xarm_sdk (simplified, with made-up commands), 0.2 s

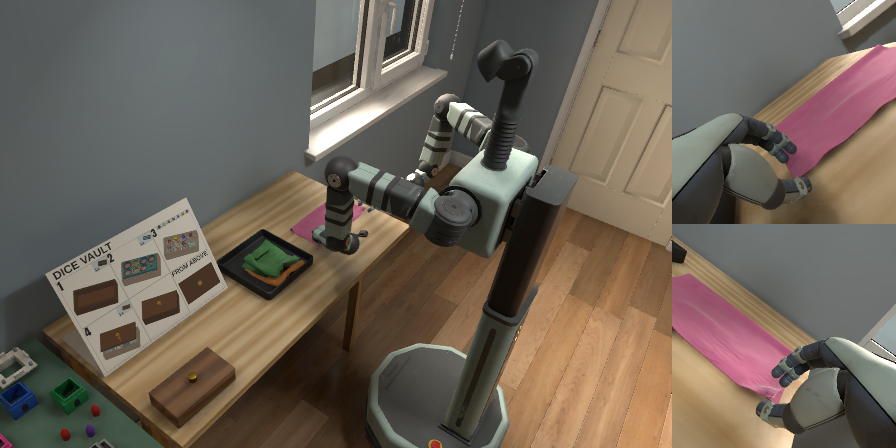R 495 -148 25, 28 36 -89, 94 7 32, 27, tips 13 20 104, 20 59 105, 5 59 105, -8 34 55. L 495 111 23, 29 -33 -90, -94 9 -33, 26, tips 13 -20 104, 20 -59 105, 5 -59 105, -9 -33 55. Base. Camera -263 1276 1194, 41 -67 -62, -82 -57 8
right.set_servo_cartesian([495.1, -148.3, 25.2, 160.1, -18.6, 100.7])
right.set_gripper_position(282)
right.move_thumb(12.8, 19.6, 104.4)
right.move_index(19.8, 58.9, 105.1)
right.move_middle(5.2, 59.1, 105.3)
right.move_ring(-8.2, 34.0, 55.3)
left.set_servo_cartesian([495.5, 111.3, 22.8, -159.6, -16.6, -101.5])
left.set_gripper_position(279)
left.move_thumb(12.6, -20.0, 104.4)
left.move_index(19.8, -58.9, 105.4)
left.move_middle(5.3, -59.1, 105.4)
left.move_ring(-8.6, -33.5, 55.4)
base.move(0.0, 0.0, 0.0)

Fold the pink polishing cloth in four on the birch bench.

right.set_servo_cartesian([488.9, -147.8, 26.3, 161.9, -18.0, 100.6])
right.set_gripper_position(287)
right.move_thumb(12.6, 19.1, 104.7)
right.move_index(19.8, 59.2, 105.2)
right.move_middle(5.1, 59.3, 105.6)
right.move_ring(-8.2, 34.1, 55.3)
left.set_servo_cartesian([490.3, 111.0, 24.0, -161.4, -15.9, -101.5])
left.set_gripper_position(287)
left.move_thumb(12.5, -19.6, 104.6)
left.move_index(20.2, -58.7, 105.8)
left.move_middle(5.2, -59.1, 105.3)
left.move_ring(-8.6, -33.4, 55.4)
